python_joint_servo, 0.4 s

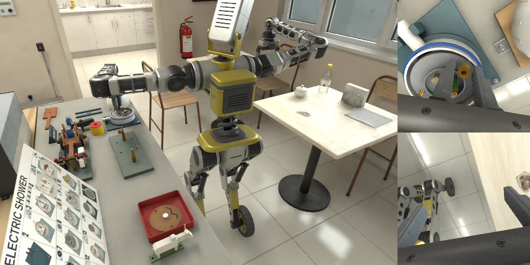R joints 32 103 -8 119 -68 105 -153, 288 -404 241, 0 0 -100, 0 -100 0, 110. L joints 13 90 -18 104 89 -85 63, 352 472 68, 0 0 -100, 76 -65 0, 25. Torso joints 390. Base. Camera -966 480 697, 79 -29 -54, -34 -94 -1
right.servo_j([0.552, 1.801, -0.146, 2.072, -1.187, 1.830, -2.671])
right.gripper.move(0.110)
left.servo_j([0.229, 1.579, -0.322, 1.809, 1.555, -1.483, 1.105])
left.gripper.move(0.025)
torso.move(0.390)
base.move(0.000, 0.000, 0.000)

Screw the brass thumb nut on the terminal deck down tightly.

left.servo_j([0.232, 1.578, -0.323, 1.808, 1.555, -1.485, 1.391])
left.gripper.move(0.000)
